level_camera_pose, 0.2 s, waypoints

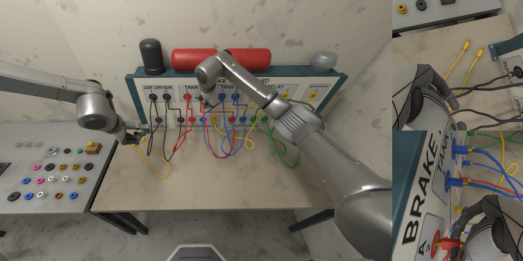R 25 453 617, -51 68 52, 76 65 -10, 0, tips 18 39 121, 26 63 124, 7 49 68, -11 47 60. L -205 462 416, 70 56 45, 62 -78 1, 10, tips 17 -32 122, 18 -70 124, 7 -47 80, -11 -43 71. Base. Head -1 47. Camera 703, 0 73 68, 100 0 0
R506613404449568552576565490000t500500500i500500500m500500500r500500500 L449616354570556545562422501010t500500500i500500500m500500500r500500500 B500500500 E500500

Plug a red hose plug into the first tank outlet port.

R506613405449568552576565490000t502520492i497481488r500499500
